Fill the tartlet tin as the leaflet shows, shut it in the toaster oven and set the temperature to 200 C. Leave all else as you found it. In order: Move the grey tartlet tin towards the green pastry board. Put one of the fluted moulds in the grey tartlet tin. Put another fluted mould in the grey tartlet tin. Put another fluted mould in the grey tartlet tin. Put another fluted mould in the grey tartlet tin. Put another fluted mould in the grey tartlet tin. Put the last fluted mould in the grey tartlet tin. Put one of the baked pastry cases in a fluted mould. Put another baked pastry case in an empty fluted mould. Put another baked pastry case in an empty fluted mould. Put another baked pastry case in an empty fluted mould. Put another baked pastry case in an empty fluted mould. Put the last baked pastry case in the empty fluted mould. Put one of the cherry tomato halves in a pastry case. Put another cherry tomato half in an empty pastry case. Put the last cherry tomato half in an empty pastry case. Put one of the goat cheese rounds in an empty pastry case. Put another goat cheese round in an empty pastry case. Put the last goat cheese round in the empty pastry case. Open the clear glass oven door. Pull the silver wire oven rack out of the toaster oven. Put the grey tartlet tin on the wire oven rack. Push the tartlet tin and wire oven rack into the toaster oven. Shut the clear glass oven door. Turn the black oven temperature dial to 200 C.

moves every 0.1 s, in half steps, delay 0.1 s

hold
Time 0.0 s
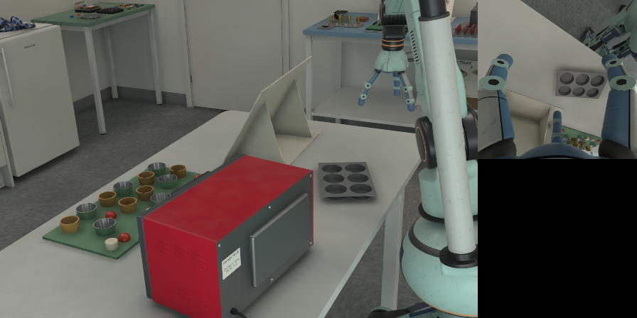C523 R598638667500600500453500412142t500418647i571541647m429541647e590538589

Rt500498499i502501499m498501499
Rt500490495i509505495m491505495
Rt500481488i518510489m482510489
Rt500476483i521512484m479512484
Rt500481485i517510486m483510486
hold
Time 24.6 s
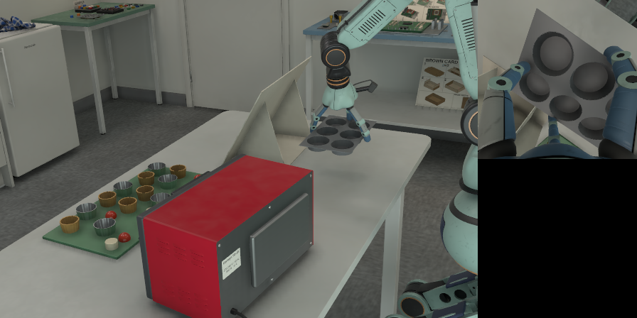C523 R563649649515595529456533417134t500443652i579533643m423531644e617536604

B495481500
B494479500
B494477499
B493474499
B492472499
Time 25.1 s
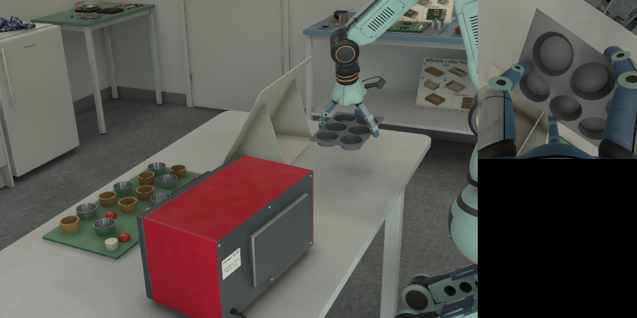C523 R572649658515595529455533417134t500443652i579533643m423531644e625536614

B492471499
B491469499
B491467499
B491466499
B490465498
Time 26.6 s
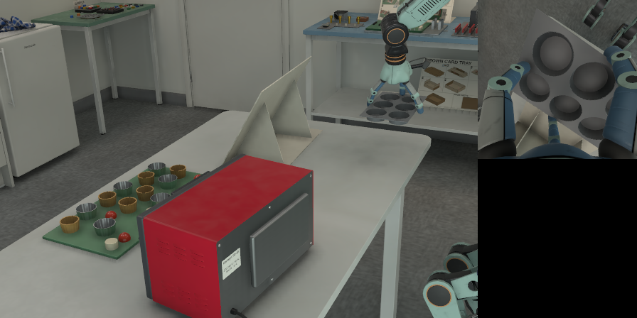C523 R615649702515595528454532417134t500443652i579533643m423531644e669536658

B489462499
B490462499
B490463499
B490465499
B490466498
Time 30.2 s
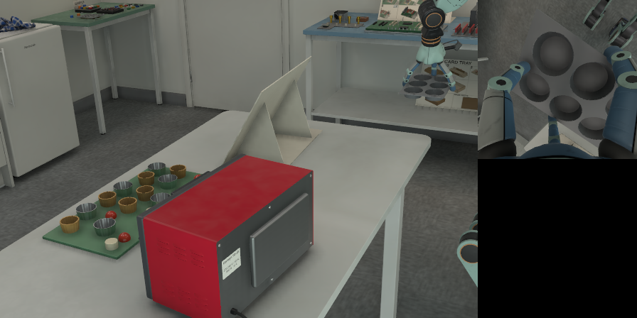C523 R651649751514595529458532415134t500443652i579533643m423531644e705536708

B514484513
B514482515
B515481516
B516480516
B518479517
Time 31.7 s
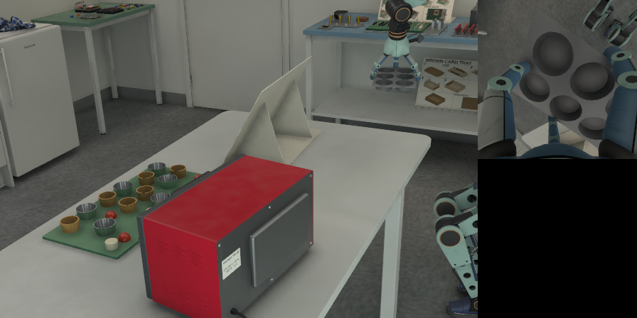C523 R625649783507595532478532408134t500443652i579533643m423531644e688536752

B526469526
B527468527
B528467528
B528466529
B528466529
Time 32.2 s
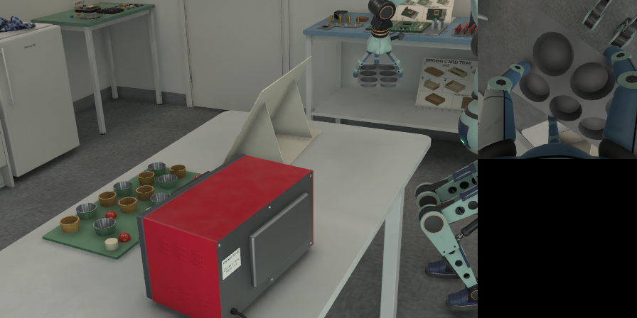C523 R612649794504595532487532406134t500443652i579533643m423531644e677536771

B529465529
B530464529
B531463531
B531463531
B532462532
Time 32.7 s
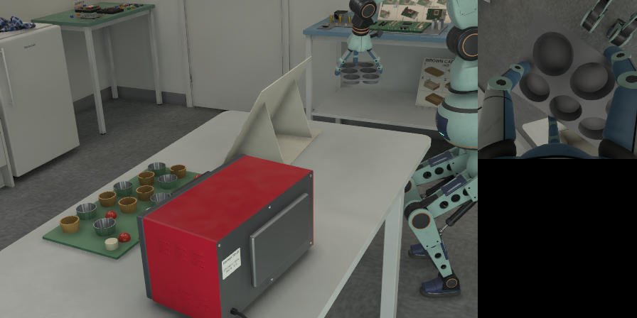C523 R596649806500595533498533405134t500443652i579533643m423531644e663536791

B532463531
B532462532
B532462532
B532461532
B534460533
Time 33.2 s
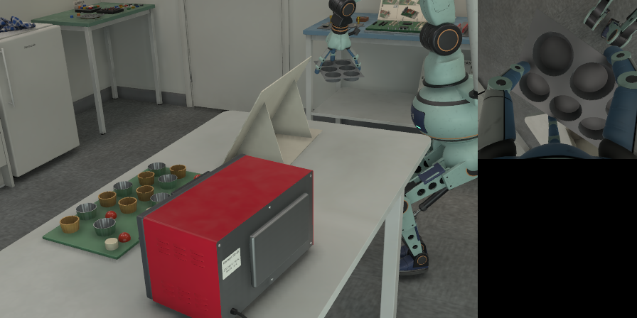C523 R577649816496595532510533406134t500443652i579533643m423531644e645536809

B533461533
B533461533
B534460534
B534460534
B534460533
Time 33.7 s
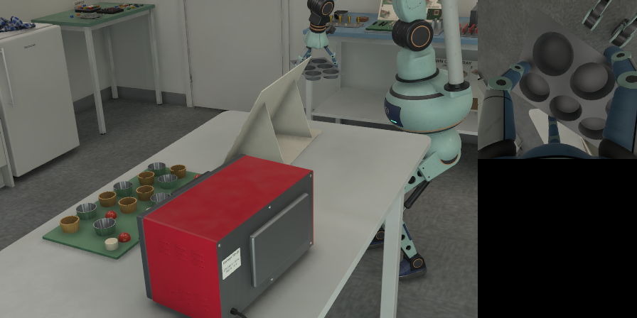C523 R555649825492595532522532408134t500443652i579533643m423531644e624536826

B534460533
B534460534
B534460534
B533460533
B533460533
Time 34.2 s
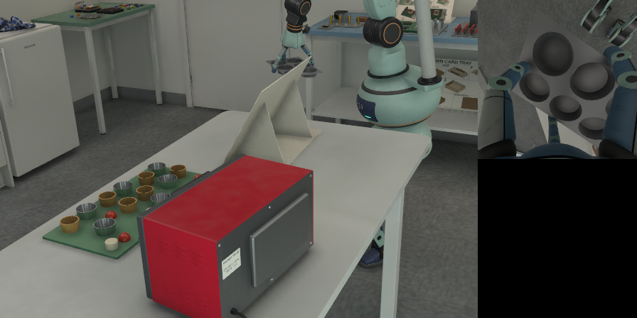C523 R533649830488595530533532412134t500443652i579533643m423531644e601536841

B534461534
B534461533
B533461533
B532461532
B532461533
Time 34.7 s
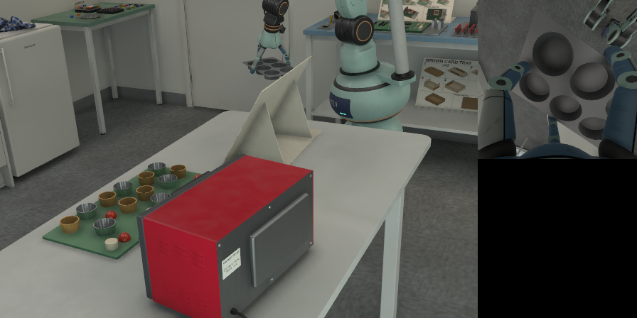C523 R509649833484595528545533417134t500443652i579533643m423531644e577536852

B533461533
B533462532
B531463530
B531463531
B530464530
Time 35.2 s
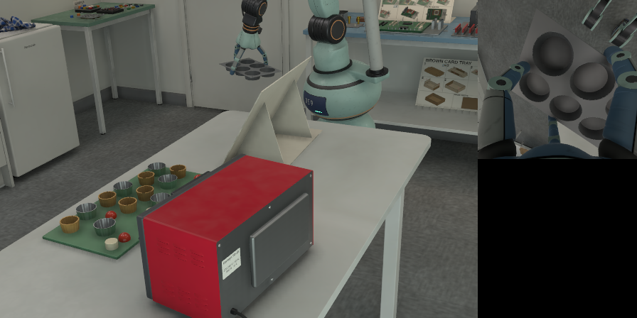C523 R487649832481595526555533423134t500443652i579533643m423531644e553536860

B530464531
B530465530
B529466529
B529466528
B528467527
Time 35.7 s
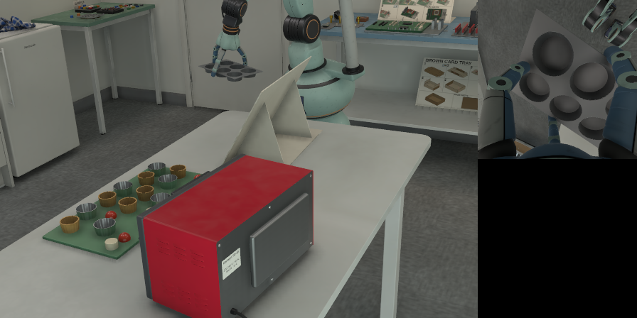C523 R468649829478595524563532430134t500443652i579533643m423531644e530536864

B527467527
B526468527
B525469526
B525470525
B524471524
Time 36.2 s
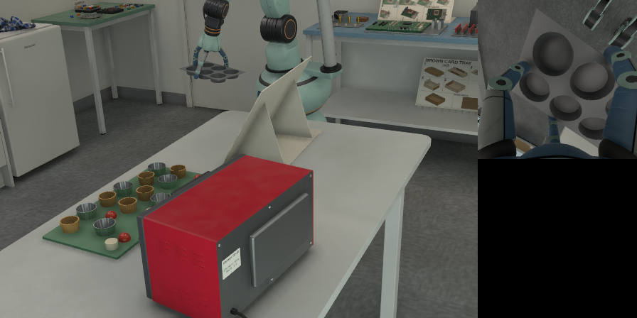C523 R452649826476595522569532436134t500443652i579533643m423531644e508536866

B523472523
B523473523
B522474522
B521475521
B520476520
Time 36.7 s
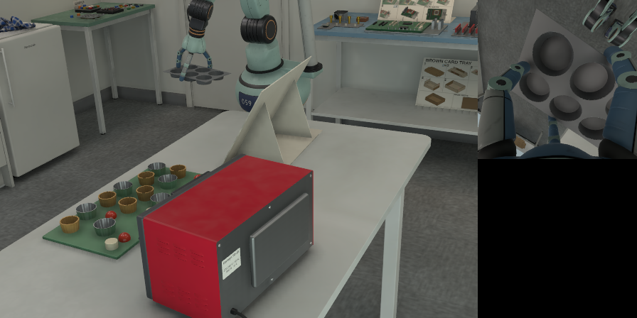C523 R436649820474595519575532443134t500443652i579533643m423531644e490536866

B519477519
B518478518
B517479517
B516480517
B515481516
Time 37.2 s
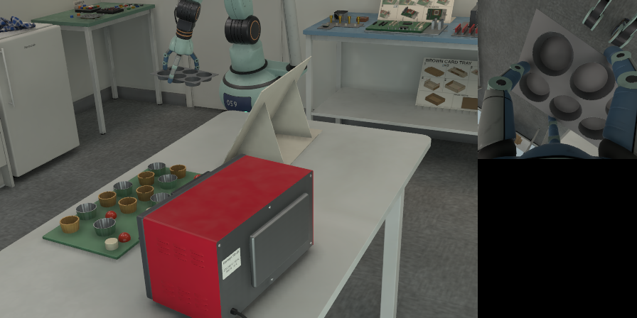C523 R425649815473595518579532448134t500443652i579533643m423531644e476536864

B515482515
B514483514
B513485513
B511486511
B510487510
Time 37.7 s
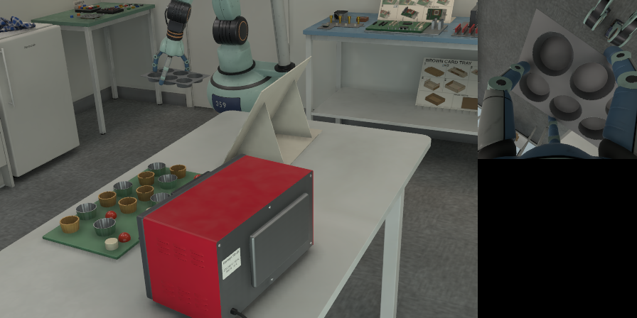C523 R418649812472595516581532451134t500443652i579533643m423531644e465536863

B509488510
B509490509
B508491507
B506492506
B505494506
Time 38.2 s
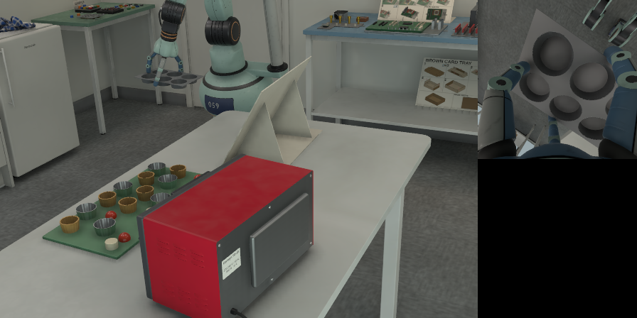C523 R413649809472595516583532454134t500443652i579533643m423531644e458536861

B504495505
B503496503
hold
B501499501
B501499501
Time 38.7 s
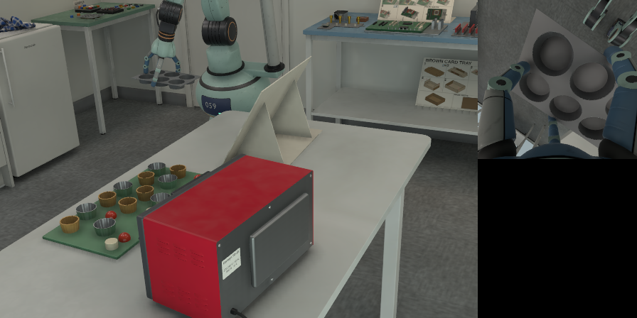C523 R412649808471595515583532455134t500443652i579533643m423531644e456536861

B502498502
B503496504
B505494507
B507492509
B508491510
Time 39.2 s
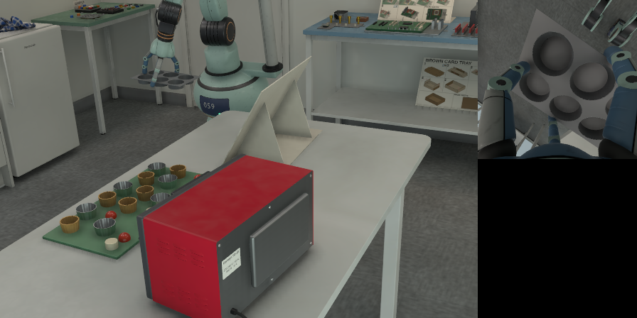C523 R410649806471595515584532457134t500443652i579533643m423531644e454536860

B510489512
B511488514
B512486516
B514484519
B516483520
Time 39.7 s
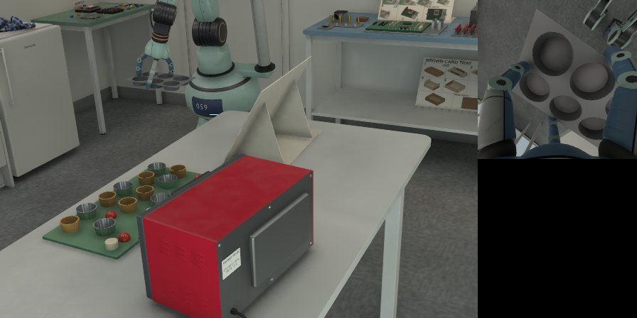C523 R404649800470595513587532462134t500443652i579533643m423531644e445536857

B517482521
B519480523
B520478526
B521477527
B523475529
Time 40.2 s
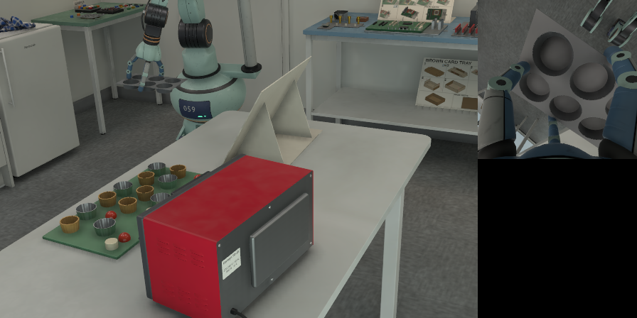C523 R397649792469595510590532469134t500443652i579533643m423531644e432536851

B525474531
B526473532
B526471533
B527470534
B528470536
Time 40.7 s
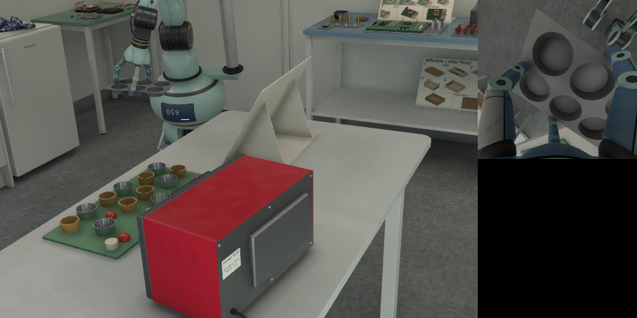C523 R387649777468595506593533482134t500443652i579533643m423531644e416536842

B530469538
B531467539
B532466539
B532466540
B533465541
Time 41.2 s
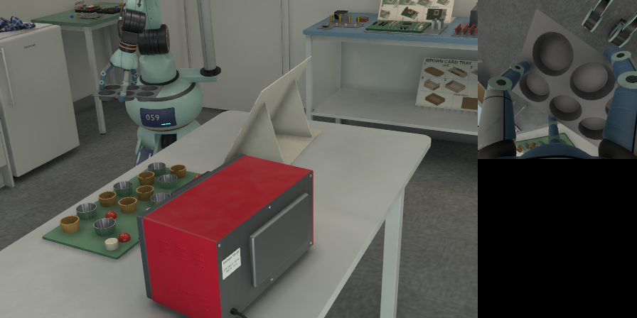C523 R380649761468595502594532495134t500443652i579533643m423531644e397536828

B534465542
B535464543
B535463543
B535463544
B536463545
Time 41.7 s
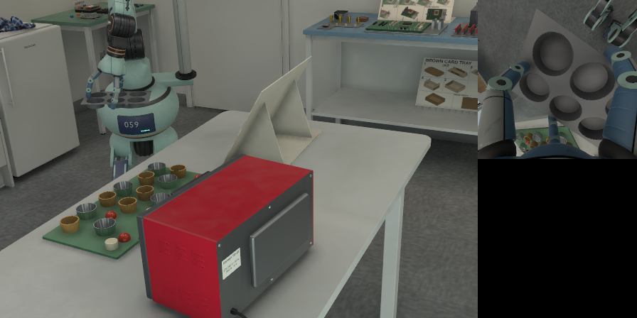C523 R373649741468595496594532510134t500443652i579533643m423531644e380536809

B537462546
B537461546
B537461546
B536461545
B537461546
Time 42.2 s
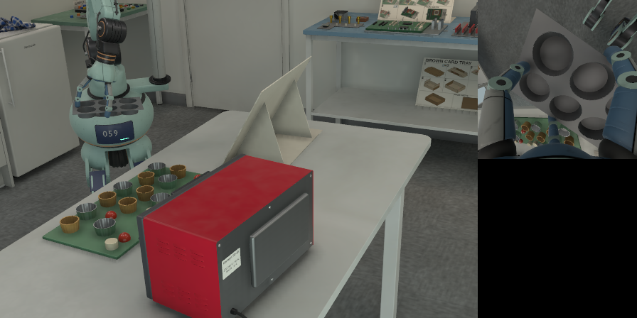C523 R371649718469595491591533527134t500443652i579533643m423531644e365536787

B538461547
B537462546
B537461547
B537461546
B537461545
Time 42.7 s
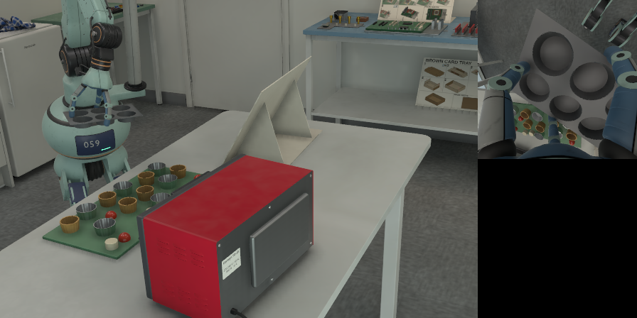C523 R372649693471595485584533544134t500443652i579533643m423531644e354536762

B537462545
B535463544
B535463544
B535464543
B534465542
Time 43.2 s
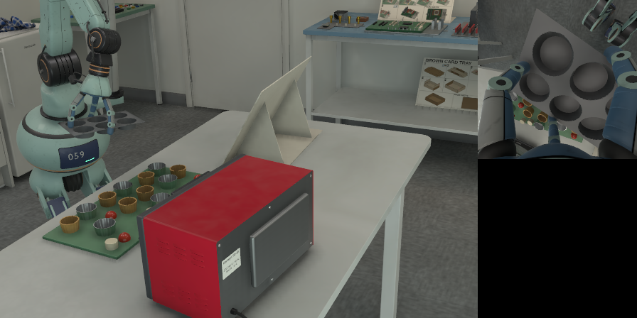C523 R378649671474595480575533557134t500443652i579533643m423531644e348536736

B534464542
B532466540
B531467540
B530467539
B530468537
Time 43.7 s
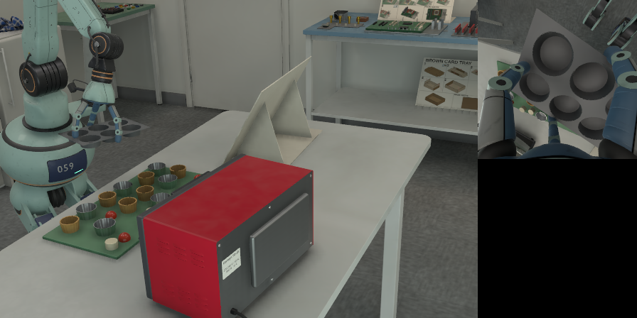C523 R385649655477595477566533567134t500443652i579533643m423531644e346536712

B529470535
B528470535
B527471534
B525473532
B524474531
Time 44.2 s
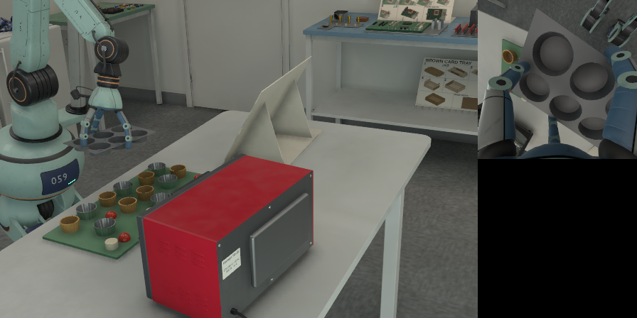C523 R393649640481595474557532575134t500443652i579533643m423531644e348536692

B523475529
B522477527
B520478526
B519479524
B517481522
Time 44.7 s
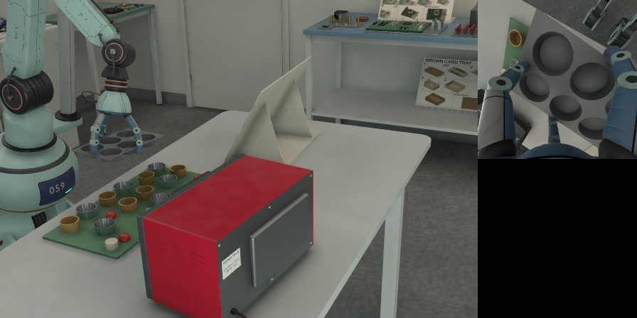C523 R401649629483595472549532581134t500443652i579533643m423531644e351536676

B516482521
B515484519
B513485517
B511487514
B510489513
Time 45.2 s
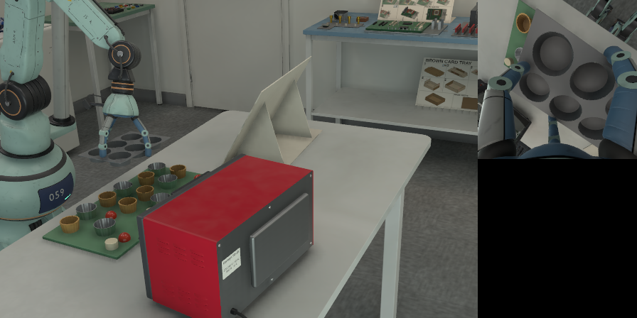C523 R408649622486595471543532584134t500443652i579533643m423531644e354536666

B509491511
B507492509
B505494507
B504496505
B502498503
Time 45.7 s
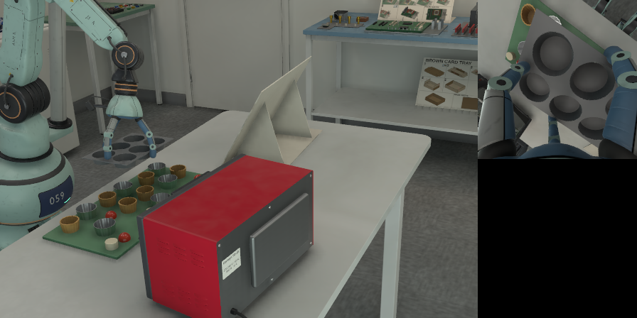C523 R410649620486595471541532585134t500443652i579533643m423531644e355536662

hold
hold
hold
hold
R513508531
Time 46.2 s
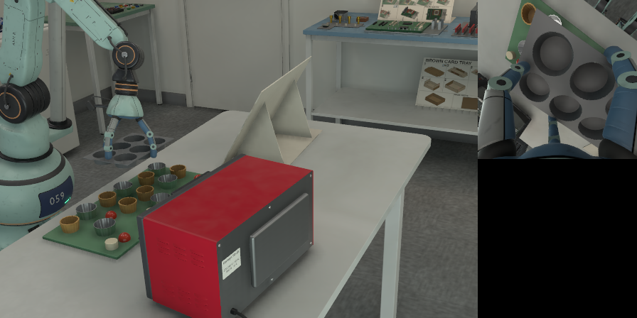C523 R411649620486595471540532586134t500443652i579533643m423531644e355536661

R526516563
R535522583
R537524590
R539526596503502499500
R540526598
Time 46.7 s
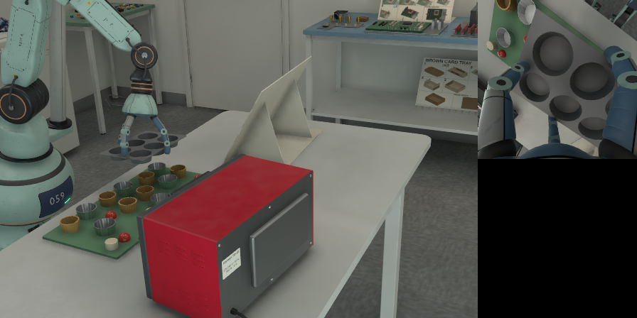C523 R419655641486594470541533585134t500443652i579533643m423531644e363538663

R542526599
R540526598
R539524596
R539524596503502499500
R542526599
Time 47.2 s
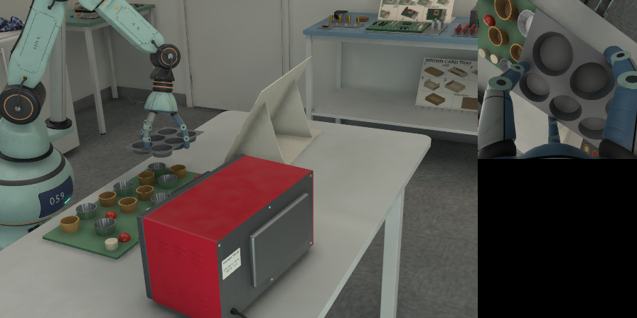C523 R431663670486594470542533585134t500443652i579533643m423531644e377544670

R541526596
R541526596
R539528596
R536540586
R530552570503502499500
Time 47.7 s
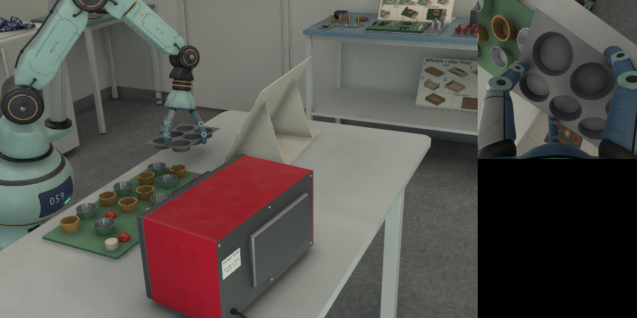C523 R441671693486594470542533585134t500443652i579533643m423531644e391555683

R519560544
R507560516
R500546500
R499528497t500499500i468491508m533491507
R500512500500500500500t500488498i477496507m523496506
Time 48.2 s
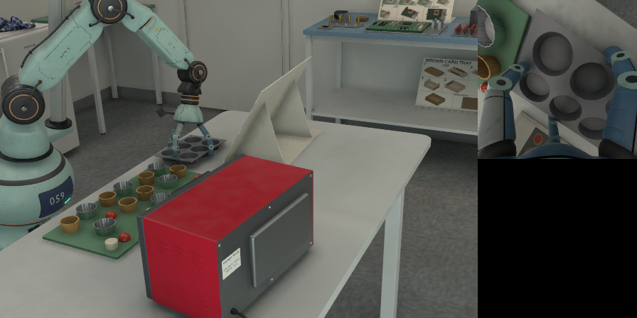C523 R443685699486595471543532584134t500443652i579533643m423531644e399563688

Rt500470491i495507501m504508500
Rt500460484i507515493m490517492
Rt500469485i510517491m488518490
Ri510514490m488515489
Rt500496497i505508495m494508494
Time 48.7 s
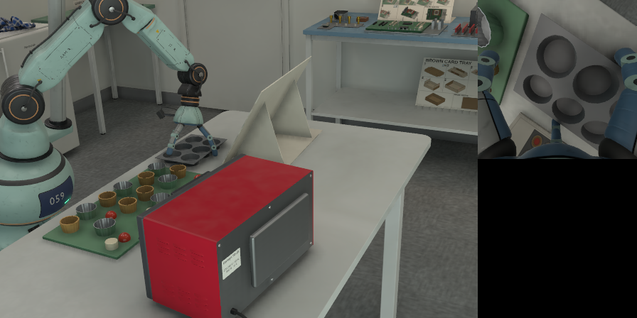C523 R443685699486595471543533584142t500401636i587548635m413548635e399563688

Rt500498498i501503499m499503498
Ri500501500m501500501
Rm501499501
hold
hold
R496470490t500511509i490494508m510494508
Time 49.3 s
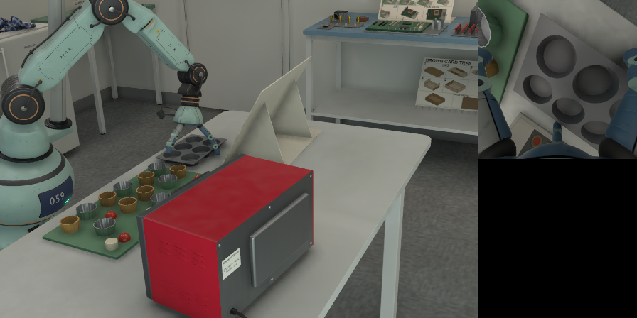C523 R443684699485594471543533584142t500399634i588551634m412551634e399563688

R491442475
R482442449503502499500t500512508
R474456425503506497500t500512507i489493508m512494508
R469476407506510496500t500511505i490494506m511494506
R466492404506512496500t500508503i490494504m511494504
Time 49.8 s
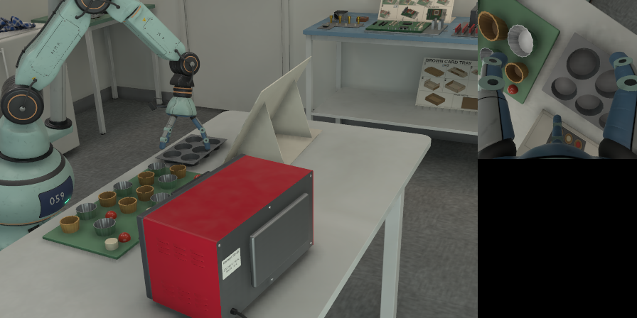C523 R437673681487596475548528583142t500418646i572542646m428541646e388552677

R466498402506512496500t500506501i490494502m510494502
R464500401506512496500t500504500i489493500m511494500
R464500401507512494500t500504500i490494500m510494500
R464500401505512493500t500505500i490494500m510494500
R466498404504512495500t500510500i490494500m510494500
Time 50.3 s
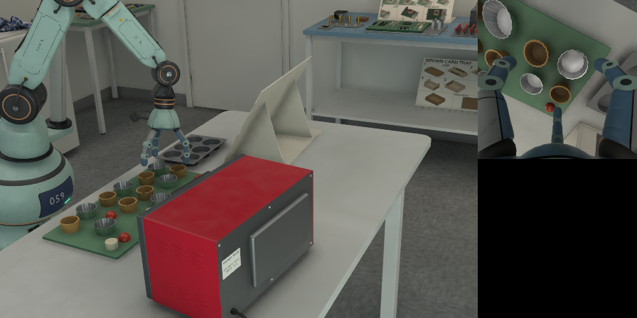C523 R427673654490598483559520579120t500426647i556532647m444532647e379545664

R464498401506512496500t500510500i489494500m510494500
R464500401507512494500t500509500i490494500m510494500
R466500402505512493500t500508500i490494500m510494500
R466500402504512495500t500508500i489494500m510494500
R465500400506512496500t500509500i491495500m509495500
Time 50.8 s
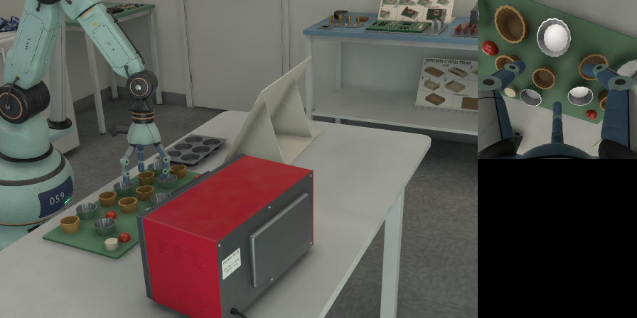C523 R419673630493599490567512573090t500440647i543524647m458524647e372543655

R465500400507512494500t500510500i496498500m504498500
R463500401504512495500t500510500i497499500m503498500
R464500403504512495500t500509500
R464500401506512496500t500501500
R464502401504510495500t500505499i490494498m510495498
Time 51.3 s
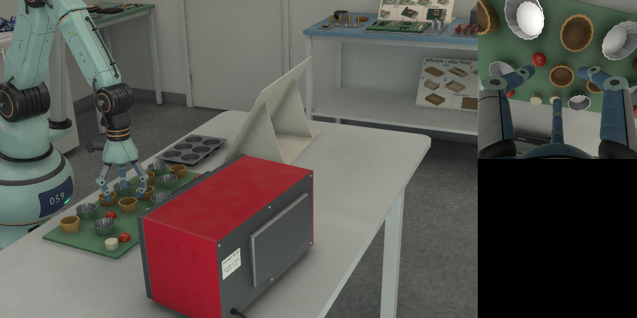C523 R408673600498600499576502564073t500452647i537522647m463521647e370545644

R466506404503508497500t500505500i500499500m501500500
R468508418501504498500t500509498i492495498m508496498
R475510434t500502500i504502501m495502501
R484508459500502500500
R495504481i505503501
